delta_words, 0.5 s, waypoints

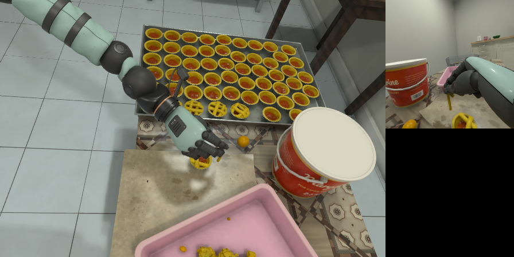R 136 511 297, 81 58 -10, 19 -42 -89, 0, tips 14 41 126, 21 50 125, 5 50 127, -12 41 60, -27 38 55. Camera 1169, 11 83 55, 99 -13 0

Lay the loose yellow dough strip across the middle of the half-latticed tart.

R left 3 down 10 tipnear 1 open 1t501510497i499494498m500495497r500500500l500500500
